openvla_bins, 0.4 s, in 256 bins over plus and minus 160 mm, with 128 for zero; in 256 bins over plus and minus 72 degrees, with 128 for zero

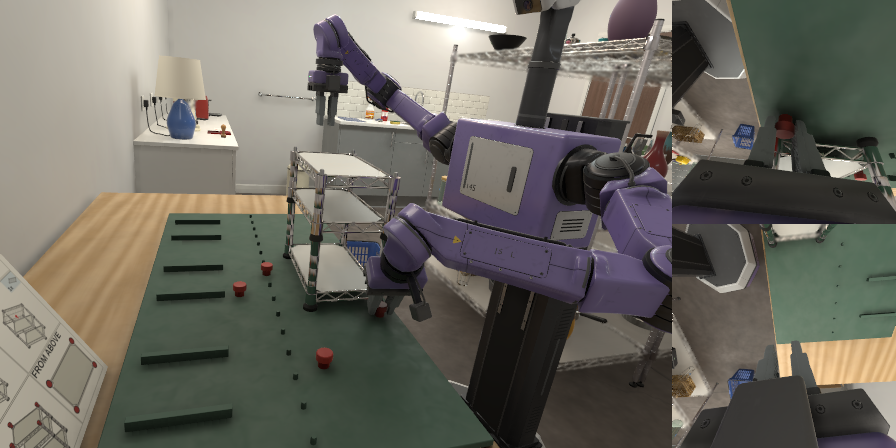R -28 -275 1077, -8 94 33, -92 6 -38, 21. L 84 152 757, -16 65 74, -98 -4 -17, 24. Base. Camera 407, 10 -94 -32

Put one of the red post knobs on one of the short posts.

128 128 128 128 128 128 56 132 110 121 128 128 128 0 128 128 128
